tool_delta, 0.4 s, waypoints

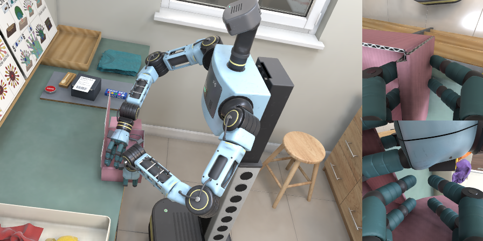R -83 1047 929, -17 56 -81, -12 -83 -55, 14, tips 19 -16 131, 19 15 130, -19 15 131, -19 -17 131. L -9 1132 942, -3 94 34, 8 34 -94, 14, tips 18 16 129, 19 -14 129, -19 -15 129, -19 15 129. Base. Camera 1960, 11 64 76, 98 -18 0

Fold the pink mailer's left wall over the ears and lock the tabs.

R499480514500498500502t500499500i500502500m500502500r500501500 L500500501500500500486t500498500i500505498m500508496r500497500
